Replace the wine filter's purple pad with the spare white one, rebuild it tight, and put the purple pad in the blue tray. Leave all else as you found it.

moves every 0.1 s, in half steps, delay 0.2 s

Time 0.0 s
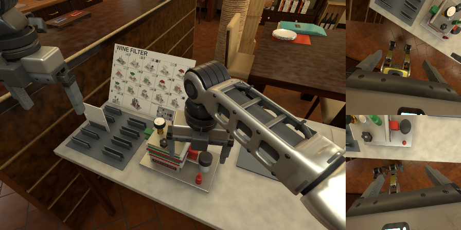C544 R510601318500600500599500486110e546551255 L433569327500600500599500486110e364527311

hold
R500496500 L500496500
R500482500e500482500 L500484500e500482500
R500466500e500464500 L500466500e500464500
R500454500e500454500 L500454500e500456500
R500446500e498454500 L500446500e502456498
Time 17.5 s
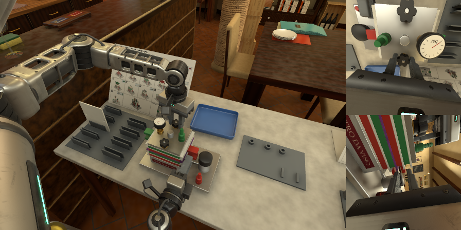C544 R510641343541500591500400500021e488633221 L498630372500600500407500538031e428564385

L500500500500390500500e502500500
L500500500500390498500
L500500500500390500500
L500500500502392500500
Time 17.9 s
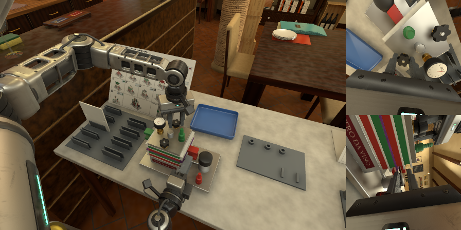C544 R510641343541500591500400500021e488633221 L498630372500600500409500458031e428564385

L500500500502392500500e500498500
L500500500502390500500
L500500500502390500500
L500500500502390500500e500500500
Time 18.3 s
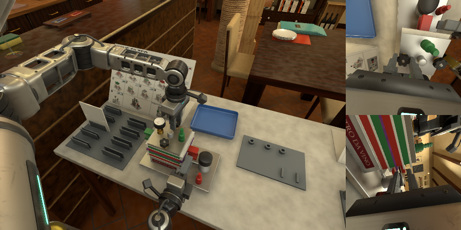C544 R510641343541500591500400500021e488633221 L498630372500600500469500405031e428565385

L500500500502390500500
L500500500502392500500
L500500500502392500500e502498500
L500500500502390500500
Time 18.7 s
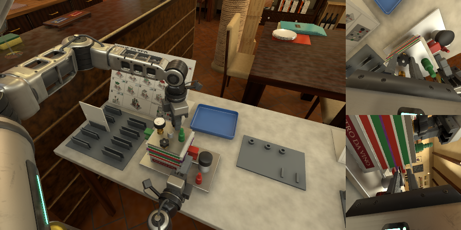C544 R510641343541500591500400500021e488633221 L498630372500600500549500413031e428566385

L500500500502390500500
L500500500500390500500
L500500500500390500500
L500500500500390500500e502498500
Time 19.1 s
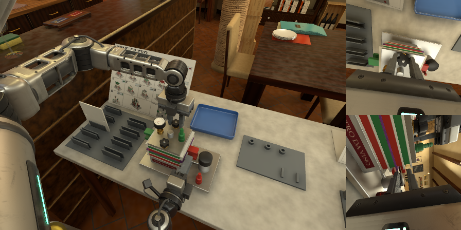C544 R510641343541500591500400500021e488633221 L498630372500600500597500476031e427566385

L500500500500392500500
L500500500500392500500
L500500500500390500500
L500500500500398500500e502498500
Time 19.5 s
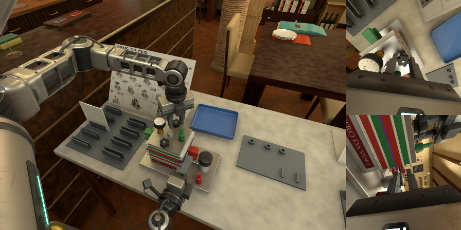C544 R510641343541500591500400500021e488633221 L498630372500600500584500555031e427567385

L500500500500436500500
hold
L500500500500496500500
hold
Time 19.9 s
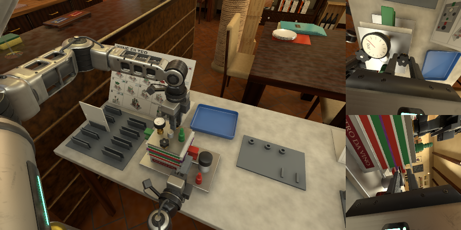C544 R510641343541500591500400500021e488634221 L498630372500600500548500588031e427566385

hold
L500500500500500500510
L500500500500500500509
hold
hold
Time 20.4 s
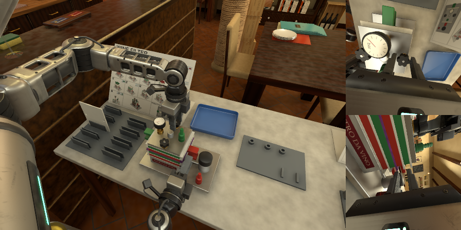C544 R510641343541500591500400500021e488634221 L498630372500600500547500588040e427566385

L500500500500508500500
L500500500500546500500
L500500500500586500500
L500500500500606502500
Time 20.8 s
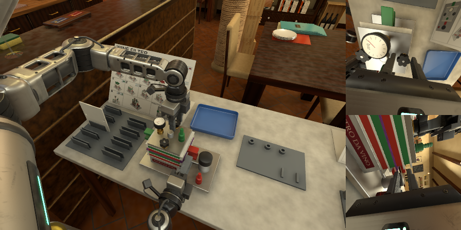C544 R510641343541500591500400500021e488634221 L498630372500600500560500580040e427566385

L500500500500610502500e502494500
L500500500500610500500
L500500500500608500500
L500500500500608500500
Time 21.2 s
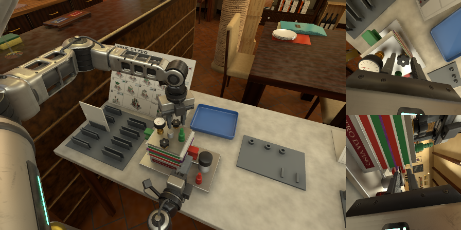C544 R510641343541500591500400500021e488634221 L498630372500600500599500512040e428566385

L500500500500610500500e504492500
L500500500500610500500
L500498500500608500500
L500500500500608500500
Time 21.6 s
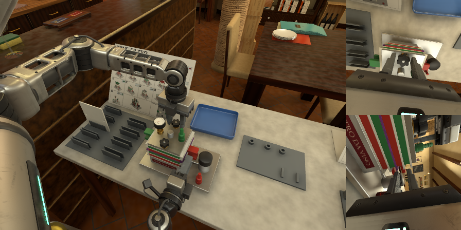C544 R510641343541500591500400500021e488633221 L498630372500600500576500436040e428565385

L500500500500610500500e502496500
L500500500500610502500
L500500500500608502500
L500500500500608500500
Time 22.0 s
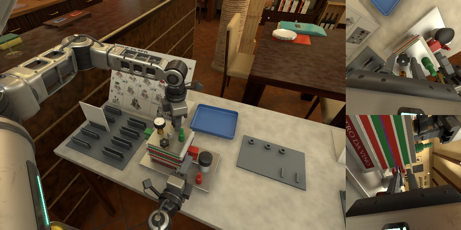C544 R510641343541500591500400500021e488633221 L498630372500600500505500400040e428565385

L500500500500610500500e502494500
L500500500500610500500
L502500500500610500500
L500500500500610500500
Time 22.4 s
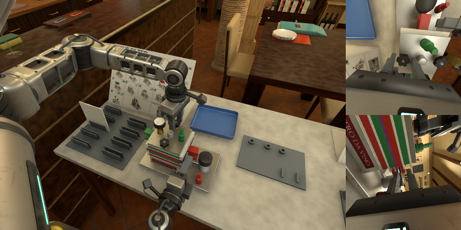C544 R510641343541500591500400500021e488633221 L498630372500600500430500428040e428564385

L500500500500608500500e502496500
L500500500500608500500
L500500500500610500500
L500500500500610500500e502496500
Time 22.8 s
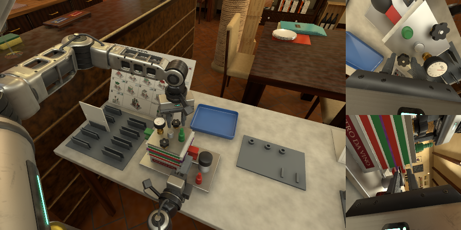C544 R510641343541500591500400500021e488633221 L498630372500600500400500502040e428564385

L500500500500608500500
L500500500500608500500
L500500500500610500500e502496500
L500500500500610500500
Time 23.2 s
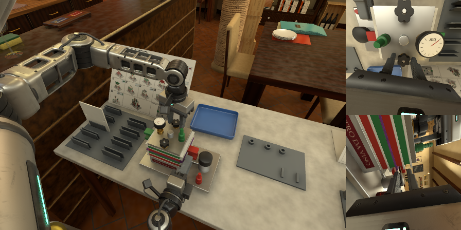C544 R510641343541500591500400500021e488633221 L498630372500600500434500575040e428564385

L500500500500602500500
L500500500500564500500
L500500500
hold
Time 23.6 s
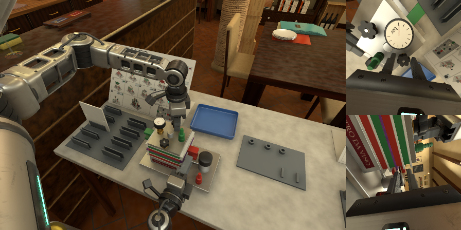C544 R510641343541500591500400500021e488633221 L498630372500600500496500600040e428563385

L500500500500500500460
hold
hold
hold
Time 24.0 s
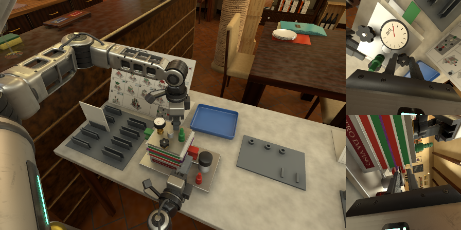C544 R510641343541500591500400500021e488633221 L498630372500600500498500600029e428564385

L500500500500492500500
L500500500500454500500
L500500500500414500500e502496500
L500500500500394500500
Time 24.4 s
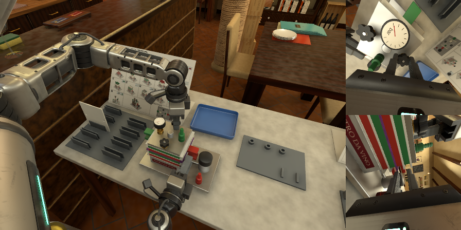C544 R510641343541500591500400500021e488633221 L498630372500600500483500599029e428564385

L500500500500390500500
L500500500500390500500
L500500498500390500500e500498500
L500500498500392500500
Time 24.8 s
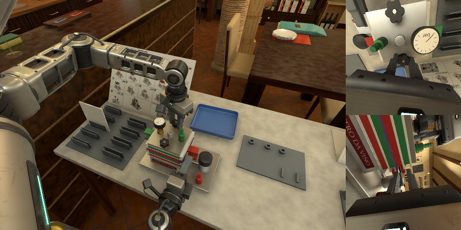C544 R510641343541500591500400500021e488633221 L498630372500600500417500556029e428564385

L500500498500392500500
L500500498500390500500
L500500498500390500500e502498500
L500500498500392500500
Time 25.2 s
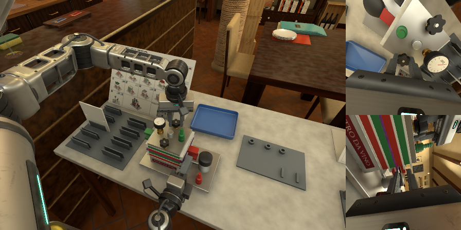C544 R510641343541500591500400500021e488633221 L498630372500600500403500477029e428564385

L500500498500392500500
L502500500502390500500
L502500500502390500500e500500500
L502500500502390500500
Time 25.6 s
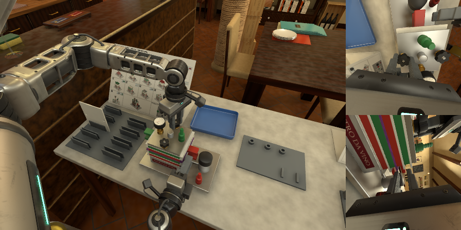C544 R510641343541500591500400500021e488633221 L498630372500600500450500413029e428565385

L502500500502390500500
L502500500502390500500e500500500
L502500500502392500500
L502500500502392500500
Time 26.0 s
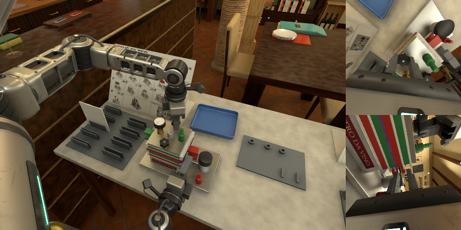C544 R510641343541500591500400500021e488633221 L498630372500600500530500405029e428565385

L502500500502390500500e500498500
L502500500502390500500
L500500500502390500500
L500500500500390500500
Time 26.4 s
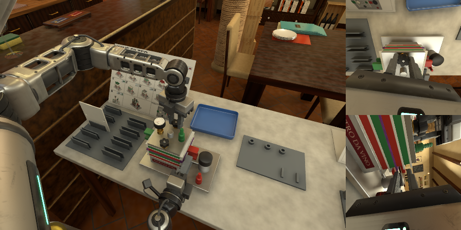C544 R510641343541500591500400500021e488633221 L498630372500600500590500457029e428565385

L500500500500392500500e500500500
L500500500500392500500
L500500500500390500500
L500500500500390500500
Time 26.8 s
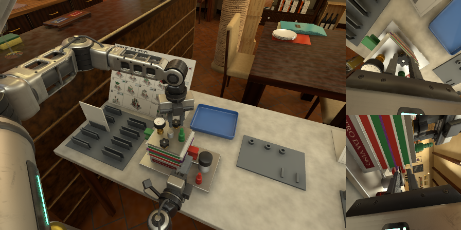C544 R510641343541500591500400500021e488633221 L498629372500600500593500536029e427566385

L500500500500398500500e502498500
L500500500500436500500
L500500500500476500500
hold
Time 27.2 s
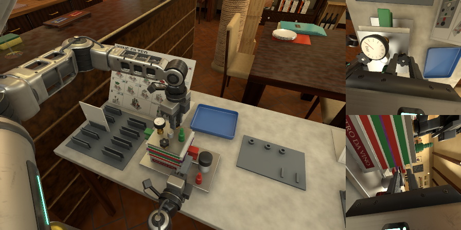C544 R510641343541500591500400500021e488633221 L498629372500600500549500587029e427566385

hold
L500500500500500500511
hold
L500500500500508500500
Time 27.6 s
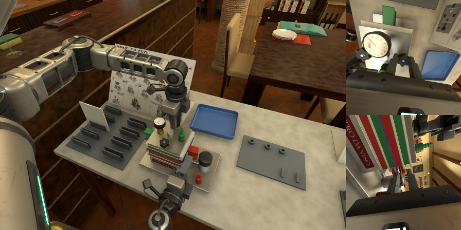C544 R510641343541500591500400500021e488633221 L498629372500600500547500588040e427566385

L500500500500546500500
L500500500500586500500
L500500500500604502500
L500500500500606502500e502494500
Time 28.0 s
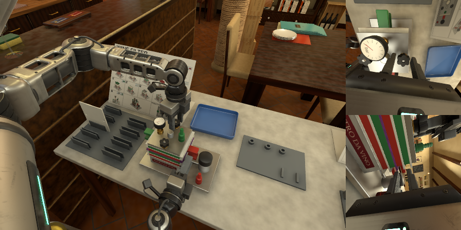C544 R510641343541500591500400500021e488633221 L498629372500600500574500568040e427566385

L500500500500606500500
L500500500500606500500
L500500500500608500500
L500500500500608500500e502494500
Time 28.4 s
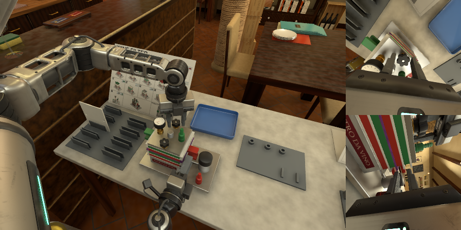C544 R510641343541500591500400500021e488633221 L498629372500600500600500495040e428566385

L500500500500606500500
L500498500500606500500
L500500500500608500500
L500500500500608500500e504494500
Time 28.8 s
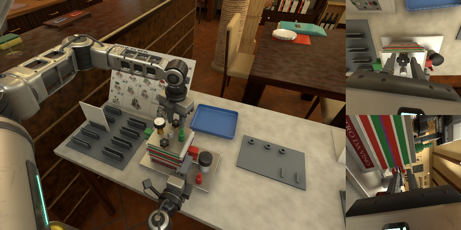C544 R510641343541500591500400500021e488633221 L498629372500600500565500424040e428565385

L500500500500606500500
L500500500500606500500
L500500500500606502500
L500500502500606502500e502494500
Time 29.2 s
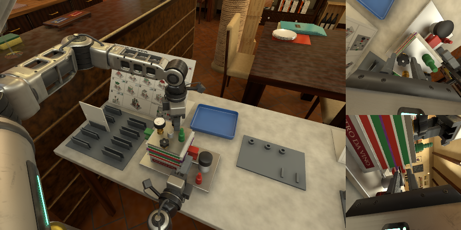C544 R510641343541500591500400500021e488633221 L498629372500600500490500400040e428565385

L500500500500608500500
L500500500500608500500
L500500500500606500500
L500500500500606500500e502494500
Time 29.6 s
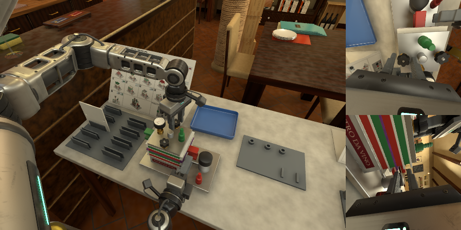C544 R510641343541500591500400500021e488633221 L498629372500600500421500438040e428564385

L500500500500608500500
L500500500500608500500
L500500500500606500500
L500500500500606500500e502496500
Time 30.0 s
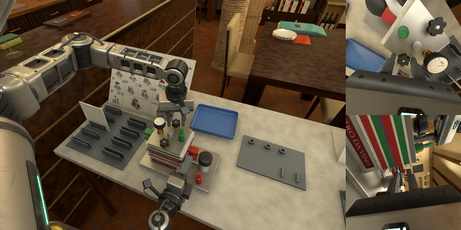C544 R510641343541500591500400500021e488633221 L498629372500600500401500514040e428564385

L500500500500606500500
L500500500500600500500
L500500500500562500500
L500500500500522500500
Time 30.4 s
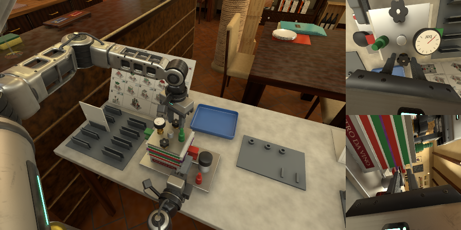C544 R510641343541500591500400500021e488633221 L498629372500600500440500580040e428564385

hold
L500500500500500500460
hold
hold
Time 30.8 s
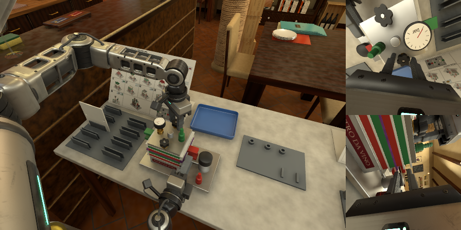C544 R510641343541500591500400500021e488633221 L498629372500600500448500585030e428564385

hold
L500500500500492500500
L500500500500456500500e502494500
L500500500500416500500
L500500500500396500500
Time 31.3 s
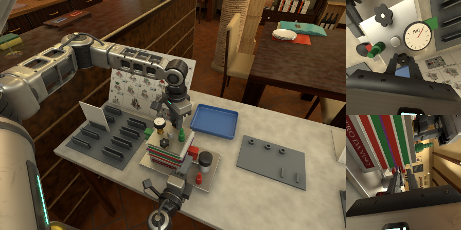C544 R510641343541500591500400500021e488633221 L498629372500600500442500582029e428563385

L500500498500392500500
L500500498500392500500e502496500
L500500498500394500500
L500500498500394500500
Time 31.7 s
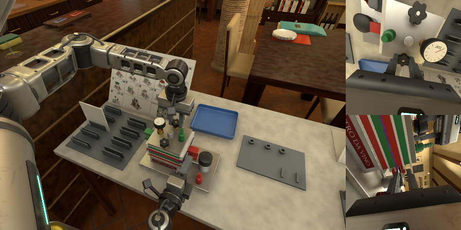C544 R510641343541500591500400500021e488633221 L498629372500600500402500519029e428563385

L500500498500394500500
L500500498500392500500
L500500500500392500500e502498500
L502500500500394500500
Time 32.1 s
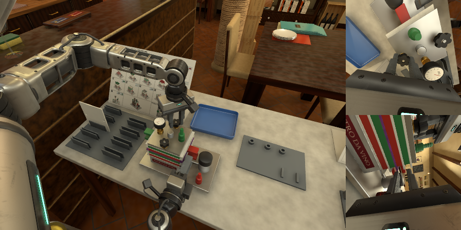C544 R510641343541500591500400500021e488633221 L498629372500600500418500443029e428564385

L502500500502394500500
L502500500502392500500
L502500500500392500500e500500500
L502500500500392500500
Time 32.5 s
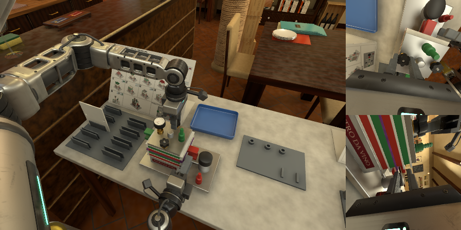C544 R510641343541500591500400500021e488633221 L498629372500600500485500401029e428565385

L502500500502394500500
L502500500502394500500
L502500500502392500500e500498500
L500500500502392500500
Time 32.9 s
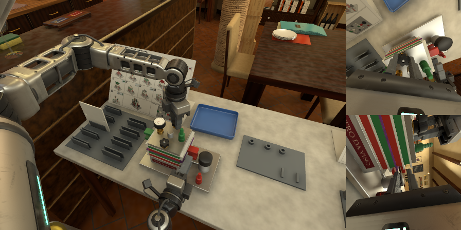C544 R510641343541500591500400500021e488633221 L498629372500600500561500420029e428565385

L500500500500394500500
L500500500500394500500
L500500500502392500500e502498500
L500500500500392500500
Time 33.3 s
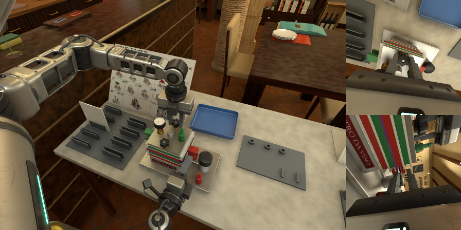C544 R510641343541500591500400500021e488633221 L498629372500600500599500489029e427566385

L500500500500392500500
L500500500500392500500
L500500500500400500500e500498500
L500500500500438500500
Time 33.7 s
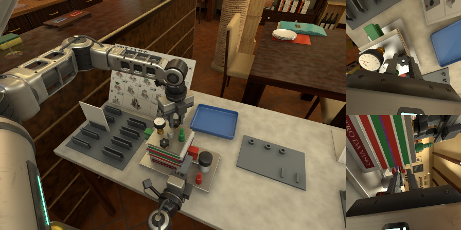C544 R510641343541500591500400500021e488633221 L498629372500600500577500564029e427567385

L500500500500478500500
hold
hold
L500500500500500500511
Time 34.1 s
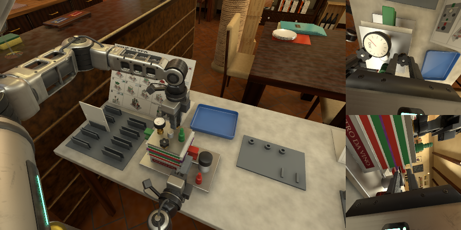C544 R510641343541500591500400500021e488633221 L498629372500600500547500588029e427566385

hold
hold
hold
L500500500500508500500
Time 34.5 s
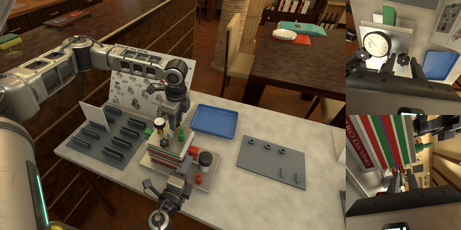C544 R510641343541500591500400500021e488633221 L498629372500600500547500588040e427566385

L500500500500546500500
L500500500500584500500
L500500500500602502500
L500500500500606502500e502494500
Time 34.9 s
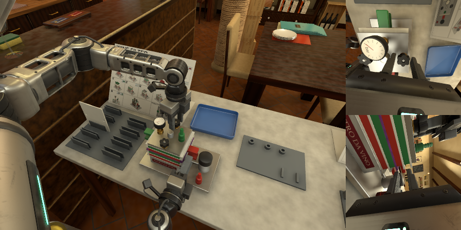C544 R510641343541500591500400500021e488633221 L498629372500600500573500568040e427566385

L500500500500608500500
L500500500500608500500
L500500500500608500500
L500500500500606500500e502496500
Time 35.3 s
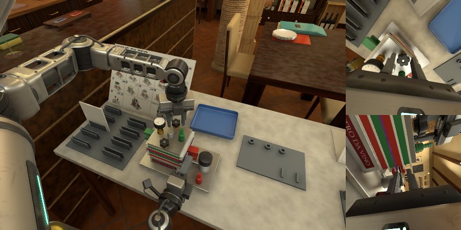C544 R510641343541500591500400500021e488633221 L498629372500600500600500494040e428566385

L500500500500606500500
L500500500500606500500
L500500500500608500500e502496500
L500500500500608500500
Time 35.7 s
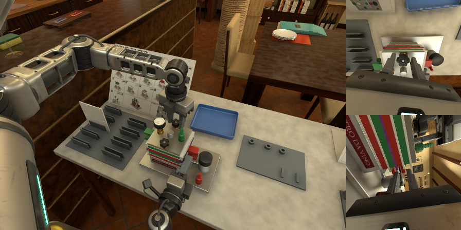C544 R510641343541500591500400500021e488633221 L498629372500600500565500424040e428565385

L500500500500606500500
L500500500500606502500e502494500
L500500500500606502500
L500500500500608500500
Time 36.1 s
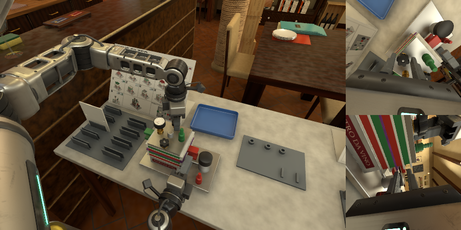C544 R510641343541500591500400500021e488633221 L498629372500600500490500400040e428564385

L500500500500608500500
L500500500500606500500e502496500
L500500500500606500500
L500500500500608500500
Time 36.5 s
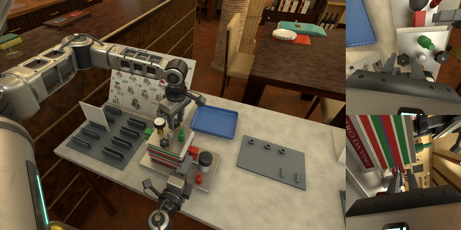C544 R510641343541500591500400500021e488633221 L498629372500600500422500438040e428564385

L500500500500608500500e502496500
L500500500500606500500
L500500500500606500500
L500500500500606500500
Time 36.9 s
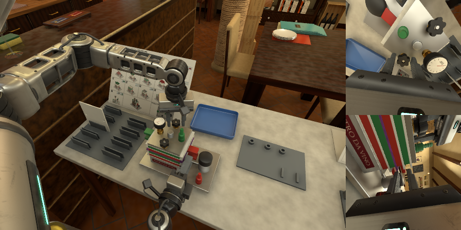C544 R510641343541500591500400500021e488633221 L498629372500600500401500514040e428563385

L500500500500606500500e502494500
L500500500500600500500
L500500500500564500500
hold
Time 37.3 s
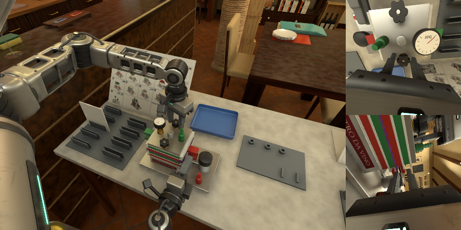C544 R510641343541500591500400500021e488633221 L498629372500600500440500580040e428563385

hold
L500500500500500500460
hold
hold
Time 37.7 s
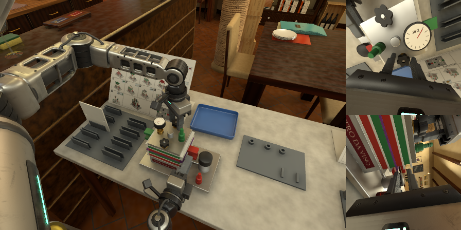C544 R510641343541500591500400500021e488633221 L498629372500600500448500585030e428563385

hold
L500500500500492500500
L500500500500456500500
L500498500500416500500
L500498500500398500500e502498500
